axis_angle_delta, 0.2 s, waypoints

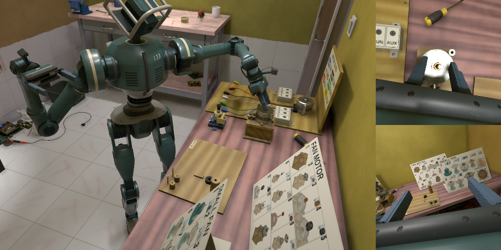R 282 -352 380, 85 53 -7, 53 -85 -2, 110. L 409 487 177, 44 30 -85, 59 -81 1, 42. Base. Camera 1212 -329 804, -73 37 -57, 44 90 3

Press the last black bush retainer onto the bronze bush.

right position: 0.0 0.0 0.0
left position: -1.1 -1.1 2.7; rotation: 0.00 0.00 -1.00 1.0
